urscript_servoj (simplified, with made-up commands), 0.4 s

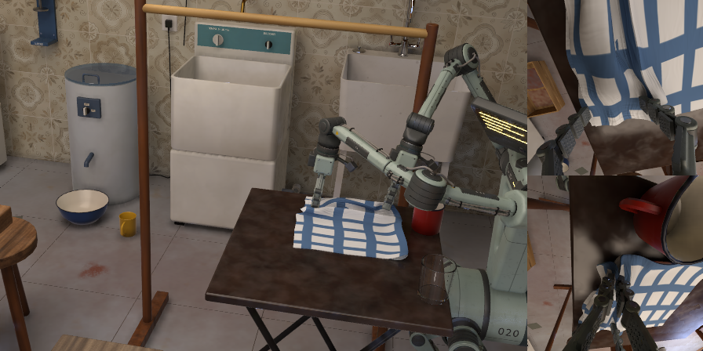R joints 144 5 -119 101 -48 52 -103, 470 119 819, 24 20 -95, 0 98 20, 4. L joints 104 23 -90 67 95 -96 44, 675 113 788, 10 1 -99, 0 100 1, 97. Torso joints 133. Camera 584 1843 1664, 13 -90 -42, -98 -17 6
right: servoj([2.5096, 0.0818, -2.0824, 1.7693, -0.8325, 0.9122, -1.7915])
right: rq_move(246)
left: servoj([1.8144, 0.3940, -1.5783, 1.1613, 1.6623, -1.6766, 0.7713])
left: rq_move(42)
set_torso([0.133])

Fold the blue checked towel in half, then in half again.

right: servoj([2.5084, 0.0816, -2.0823, 1.7675, -0.8321, 0.9133, -1.7928])
right: rq_move(243)
left: servoj([1.8098, 0.3966, -1.5833, 1.1657, 1.6552, -1.6735, 0.7704])
left: rq_move(43)
